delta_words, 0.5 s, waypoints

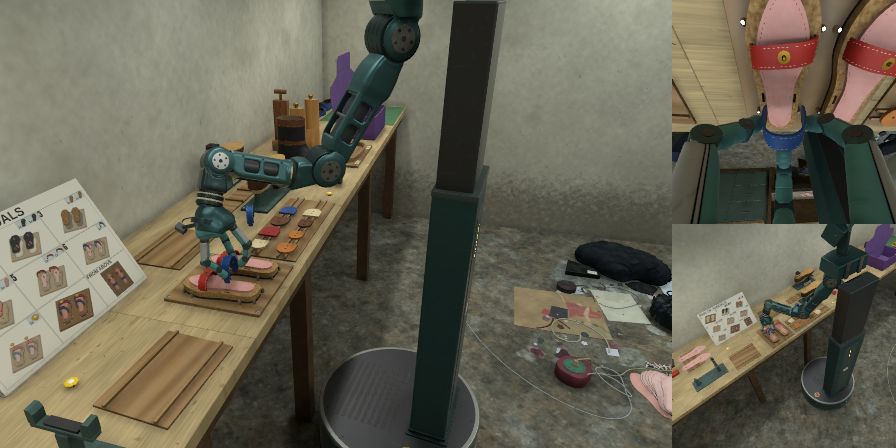R -240 571 958, 32 95 -2, 64 -21 74, 41, tips 0 -35 152, 30 17 152, -15 9 147. Base. Camera 1465, 0 44 90, 100 0 0

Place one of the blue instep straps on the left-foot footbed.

R right 1 down 10 near 5 tipnear 3 cw 3 tipleft 2 close 15t500514496i483490494m500500500 B500500500
